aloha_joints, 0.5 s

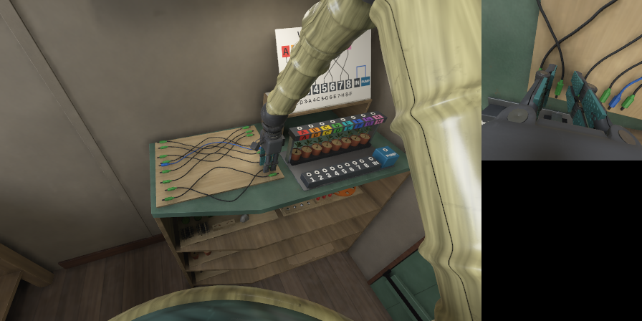R joints 132 -13 16 97 -5 -33 86, 738 29 916, 0 1 -100, 88 47 0, 30. Torso joints 668. Base. Camera 131 16 1520, 70 14 -70, 20 -98 0
[2.306, -0.229, 0.275, 1.699, -0.088, -0.584, 1.504, 0.27, 0.668, 0.000, 0.000, 0.000]

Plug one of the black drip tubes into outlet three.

[2.297, -0.232, 0.271, 1.700, -0.088, -0.573, 1.504, 0.27, 0.668, 0.000, 0.000, 0.000]
